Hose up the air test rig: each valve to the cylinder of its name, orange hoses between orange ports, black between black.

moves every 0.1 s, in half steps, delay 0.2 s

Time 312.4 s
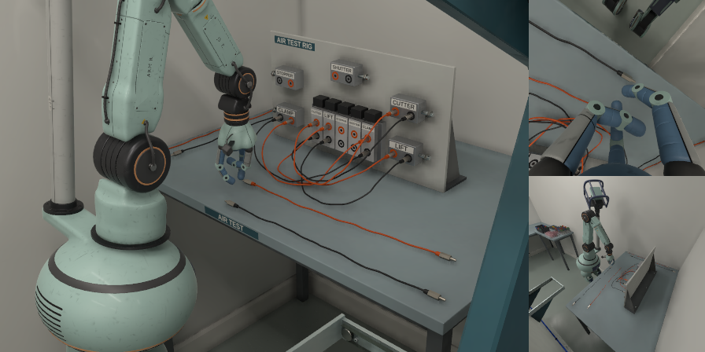C525 R476673622497600502426496567026t500529602i515508646m485508647e444542581

R498514496
R496528490500502500500
R494540489
R494546489500502500500
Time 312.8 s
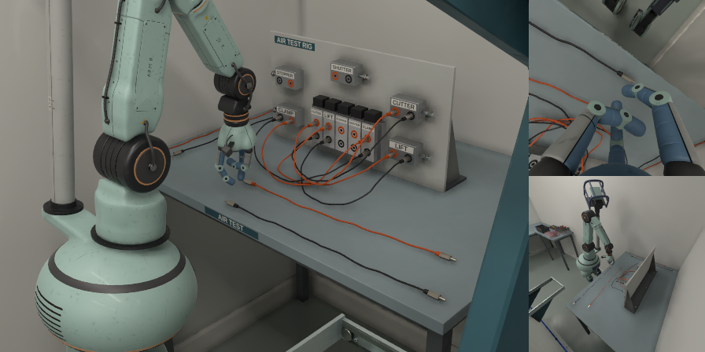C525 R476675622497600503426496568026t500529602i515508646m485508647e445542582

R496544493
R498538496
R500530497
R500522500
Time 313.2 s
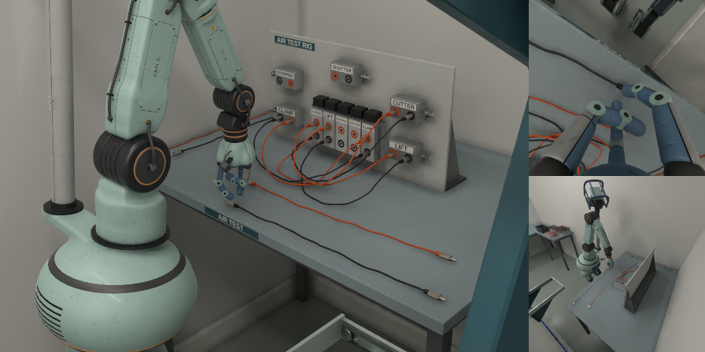C525 R475685620497600502427496568026t500529602i515508646m485508647e452545589

R500516500
R500510500
hold
hold
